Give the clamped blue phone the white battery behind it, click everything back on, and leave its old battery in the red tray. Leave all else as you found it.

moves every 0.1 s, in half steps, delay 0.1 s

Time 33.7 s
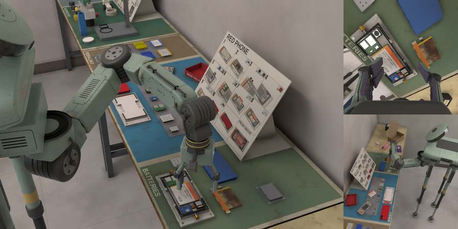C533 R515704469500600500595500470089e458645540

R541508492500580500500e538530487
R542518494502580499500e536534488
R540528493500574497500e532534489
R531528495499562498500e524526489
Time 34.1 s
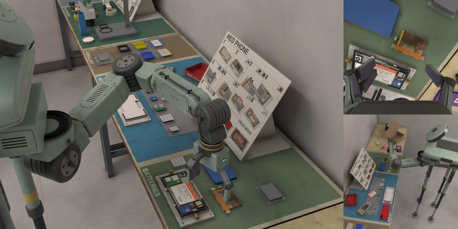C533 R523706468499600500564500423113e466652537

R522520496500542500500e517518493
R512512499500522500500
hold
hold
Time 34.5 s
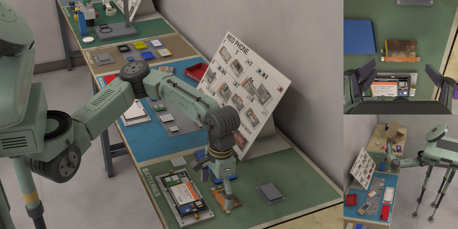C533 R528711467499600500535500406113e470656536

hold
R499516498
R497534500
R497538500
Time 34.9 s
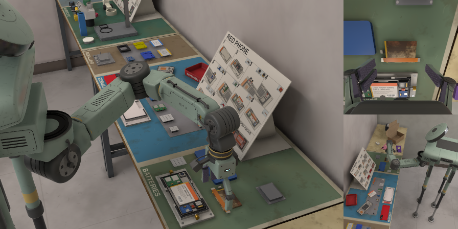C533 R528712467500600500535500406113e470657536

R500530500
R500516500
R500506500500502500500
hold
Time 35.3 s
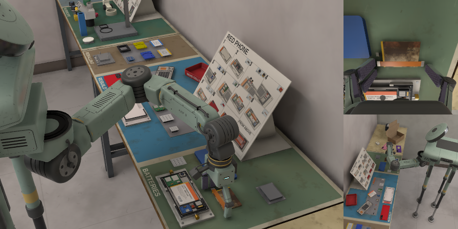C533 R528718467500600500535500406113e471660536

hold
R500500500500500500492
hold
hold
